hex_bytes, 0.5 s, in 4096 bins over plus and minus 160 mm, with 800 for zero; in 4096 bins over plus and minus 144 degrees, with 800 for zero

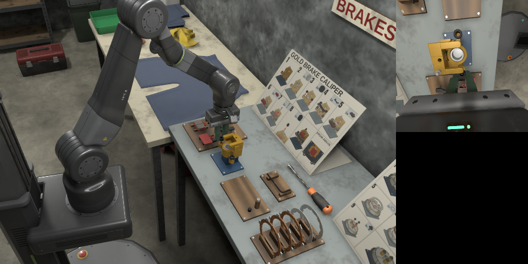R 103 879 983, 0 100 0, -92 0 -40, 16. Base. Camera 970, 2 66 75, 100 -2 0

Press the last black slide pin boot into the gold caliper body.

81B7FC8AC800800800FFF800800800
